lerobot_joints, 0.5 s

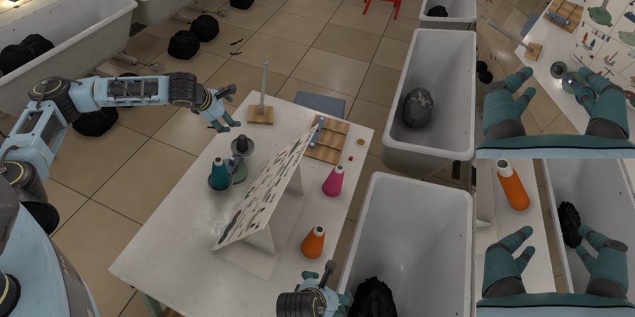R joints 48 42 -62 105 30 -65 124, 585 -140 150, 64 12 -75, 37 -91 17, 66, tips 18 -41 131, 19 41 131, -19 41 131, -19 -43 131. L joints 83 71 -77 105 56 -69 109, 602 380 311, 66 18 -73, -18 -91 -38, 66, tips 19 41 131, 19 -41 131, -19 -41 131, -19 41 131. Torso joints 678. Base. Camera 234 -264 942, 36 56 -74, 86 -51 3
{"right_j1.pos": 47.6, "right_j2.pos": 41.6, "right_j3.pos": -61.9, "right_j4.pos": 104.8, "right_j5.pos": 30.1, "right_j6.pos": -65.5, "right_j7.pos": 124.0, "right_grip.pos": 59, "right_thumb_x.pos": 18.3, "right_thumb_y.pos": -40.9, "right_thumb_z.pos": 131.2, "right_index_x.pos": 18.6, "right_index_y.pos": 41.2, "right_index_z.pos": 131.4, "right_middle_x.pos": -18.6, "right_middle_y.pos": 41.3, "right_middle_z.pos": 131.3, "right_ring_x.pos": -18.6, "right_ring_y.pos": -42.8, "right_ring_z.pos": 131.2, "left_j1.pos": 82.9, "left_j2.pos": 70.6, "left_j3.pos": -76.9, "left_j4.pos": 104.8, "left_j5.pos": 55.9, "left_j6.pos": -68.8, "left_j7.pos": 109.0, "left_grip.pos": 59, "left_thumb_x.pos": 18.9, "left_thumb_y.pos": 40.9, "left_thumb_z.pos": 131.4, "left_index_x.pos": 18.6, "left_index_y.pos": -40.9, "left_index_z.pos": 131.0, "left_middle_x.pos": -18.6, "left_middle_y.pos": -41.3, "left_middle_z.pos": 131.1, "left_ring_x.pos": -18.6, "left_ring_y.pos": 41.2, "left_ring_z.pos": 131.4, "t1.pos": 677.9, "forward.pos": 0.0, "left.pos": 0.0, "turn_left.pos": 0.0}

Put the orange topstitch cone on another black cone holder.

{"right_j1.pos": 51.5, "right_j2.pos": 23.6, "right_j3.pos": -62.5, "right_j4.pos": 91.2, "right_j5.pos": 28.3, "right_j6.pos": -61.7, "right_j7.pos": 127.8, "right_grip.pos": 59, "right_thumb_x.pos": 18.3, "right_thumb_y.pos": -41.4, "right_thumb_z.pos": 131.2, "right_index_x.pos": 18.6, "right_index_y.pos": 40.8, "right_index_z.pos": 131.4, "right_middle_x.pos": -18.6, "right_middle_y.pos": 41.1, "right_middle_z.pos": 131.3, "right_ring_x.pos": -18.6, "right_ring_y.pos": -41.4, "right_ring_z.pos": 131.4, "left_j1.pos": 82.9, "left_j2.pos": 70.6, "left_j3.pos": -76.9, "left_j4.pos": 104.8, "left_j5.pos": 56.0, "left_j6.pos": -68.8, "left_j7.pos": 109.0, "left_grip.pos": 59, "left_thumb_x.pos": 18.9, "left_thumb_y.pos": 40.7, "left_thumb_z.pos": 131.4, "left_index_x.pos": 18.6, "left_index_y.pos": -41.3, "left_index_z.pos": 131.0, "left_middle_x.pos": -18.6, "left_middle_y.pos": -40.9, "left_middle_z.pos": 131.1, "left_ring_x.pos": -18.6, "left_ring_y.pos": 41.7, "left_ring_z.pos": 131.4, "t1.pos": 677.6, "forward.pos": 0.1, "left.pos": -0.1, "turn_left.pos": 0.0}
